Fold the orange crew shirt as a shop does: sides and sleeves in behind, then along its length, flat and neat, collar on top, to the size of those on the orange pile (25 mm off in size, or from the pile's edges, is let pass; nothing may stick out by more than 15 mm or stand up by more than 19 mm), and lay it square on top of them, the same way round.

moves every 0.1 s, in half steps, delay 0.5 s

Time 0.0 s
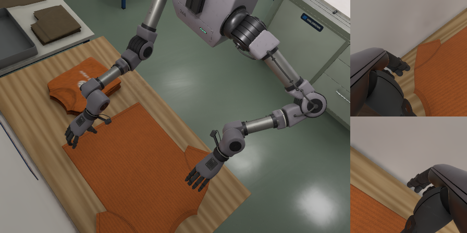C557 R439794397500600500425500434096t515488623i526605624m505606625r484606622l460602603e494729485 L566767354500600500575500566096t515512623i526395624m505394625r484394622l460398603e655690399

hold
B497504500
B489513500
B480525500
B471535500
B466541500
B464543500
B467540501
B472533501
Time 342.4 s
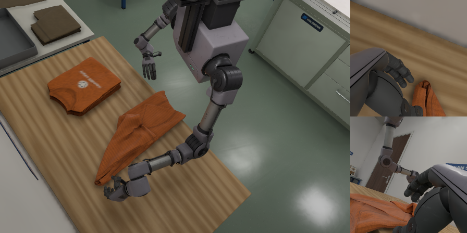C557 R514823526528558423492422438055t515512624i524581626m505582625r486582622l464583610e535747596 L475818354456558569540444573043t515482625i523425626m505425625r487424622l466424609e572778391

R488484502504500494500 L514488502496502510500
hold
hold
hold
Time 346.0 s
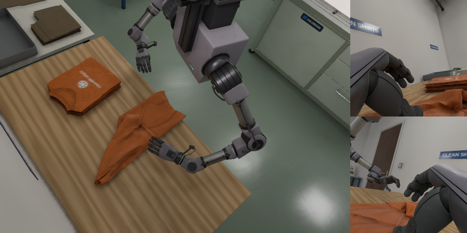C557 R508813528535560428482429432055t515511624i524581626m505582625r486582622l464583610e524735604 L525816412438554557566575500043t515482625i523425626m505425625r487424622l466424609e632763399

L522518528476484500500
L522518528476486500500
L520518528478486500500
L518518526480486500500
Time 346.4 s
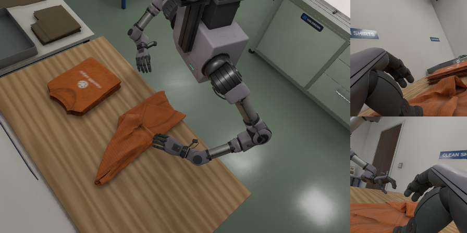C557 R508813528535560428482429432055t515512624i524581626m505582625r486582622l464583610e524735604 L529820417433562542566575495043t515482625i523425626m505425625r487424622l466424609e637761405

L504518518488492500500
L488518510496498500500
L478520506
L476524506
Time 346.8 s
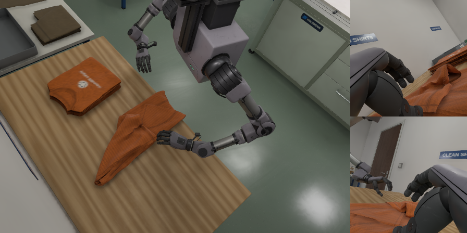C557 R508813528535560428482429432055t515511624i524581626m505582625r486582622l464583610e524735604 L534824423429568520567573489043t515482625i523425626m505425625r487424622l466424609e643758418

L478522506
L482518506
L490510502
L498504500500500500500
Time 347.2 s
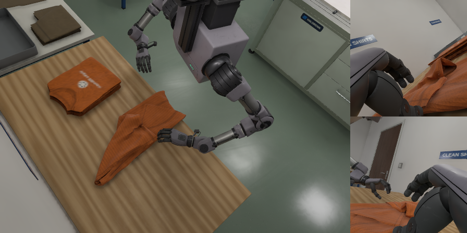C557 R508813528535560428482429432055t515512624i524581626m505582625r486582622l464583610e524735604 L532829425428568513567573488043t515482625i523425626m505425625r487424622l466424609e641760426

hold
hold
L494494508
L488490518
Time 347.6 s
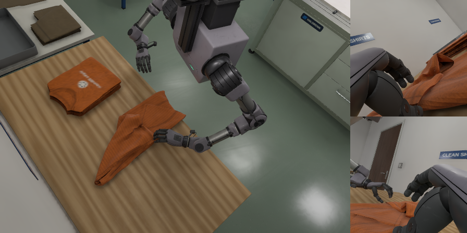C557 R508813528535560428482429432055t515511624i524581626m505582625r486582622l464583610e524735604 L528833427428568513567573488043t515482625i523425626m505425625r487424622l466424609e637764430

L484494524
L482500524
L486508516
L492514506
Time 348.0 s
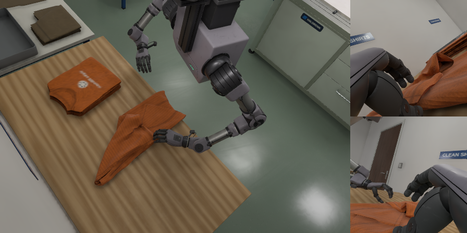C557 R508813528535560428482429432055t515512624i524581626m505582625r486582622l464583610e524735604 L528832427428568513567573487043t515482625i523425626m505425625r487424622l466424609e637764431

R500500500 L492510498
L488502494
L484500492
L482500490
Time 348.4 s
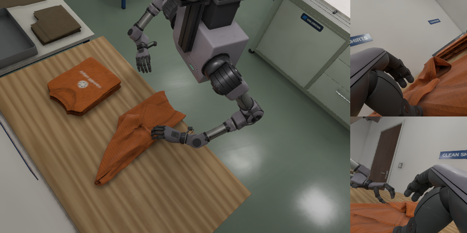C557 R508813528535560428482429432055t515512624i524581626m505582625r486582622l464583610e524735604 L525832432428568513567573488042t515482625i523425626m505425625r487424622l466424609e634766438

L482500488
L482500488t499500499
L482498490
L484498492
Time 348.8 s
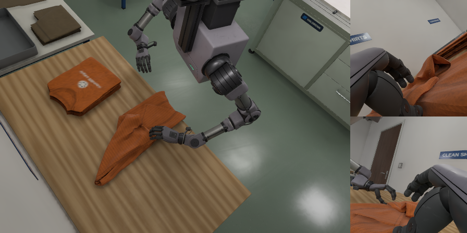C557 R508813528535560428482429432055t515511624i524581626m505582625r486582622l464583610e524735604 L522834431428568513567573487042t515482625i523425626m505425625r487424622l466424609e632767438

L490498496
L496500498
hold
hold
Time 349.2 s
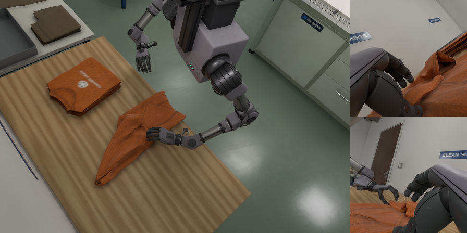C557 R508813528535560428482429432055t515511624i524581626m505582625r486582622l464583610e524735604 L518833429428568513567573487042t515481624i523425626m505425625r487424622l466424609e629769437

Li500503500m500502500r500502500l500501500
L500500498t500496501i499506500m500505500r500505500l501504500
L500502498i499506500m500505500
L500502496t500496501i499507500m500505500r500505500l501504500
L502502496t500495500i499507500m500505500r500505500l501505500
Lt500494500i499507500m500505500r500505500l501505500
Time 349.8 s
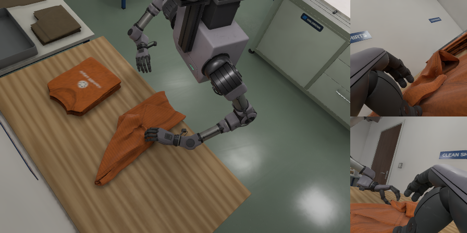C557 R508813528535560428482429432055t515512624i524581626m505582625r486582622l464583610e524735604 L517833428428568513567573488042t515482624i523425626m505425625r487425622l466424609e628770437

L500502498t500494500i499507500m500505500r500505500l501505500
Lt500494500i499507500m500505500r500505500l501505500
Lt500494500i499507500m500505500r500505500l501505500
Lt500494499i499507499m500505500r500505500l501505500
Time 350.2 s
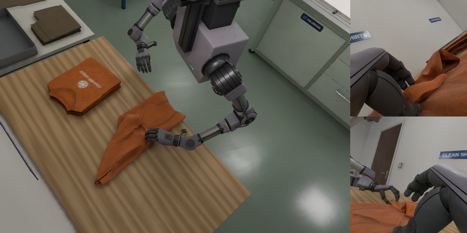C557 R508813528535560428482429432055t515511624i524581626m505582625r486582622l464583610e524735604 L517834427428568513567573487030t515477625i522434626m505431625r487431622l467429609e629770436

Lt500494500i499508499m500505500r500505500l501506500
Lt500494500i499507499m500505500r500505500l501506500
Li499506499m500505500r500505500l501506500
Lt500494500m500506500r500505500l501506500
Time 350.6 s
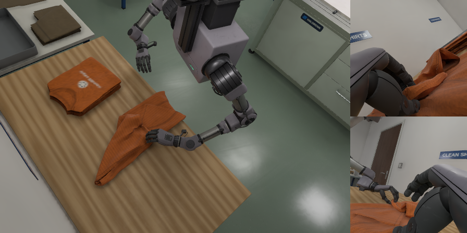C557 R508813528535560428482429432055t515512624i524581626m505582625r486582622l464583610e524735604 L517834427428568513567573487015t515470625i521442626m505438625r488437622l468436609e628770436

Lt500493500m500506500r500505500l501506500
Lt500491499m500506500r500505500l501506500
Lt500495499m500507499r500505500l501505500
Lt501488496i499506498m500504498r500505500
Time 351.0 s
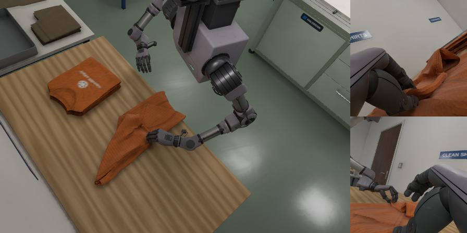C557 R508813528535560428482429432055t515511624i524581626m505582625r486582622l464583610e524735604 L517834427428568513567573487003t515465625i521449626m505444626r488443622l470443610e628770436

Lt502476491i499513495m500507496
Lt504466485i498518492m500509494
Lt504464484i498519491
hold
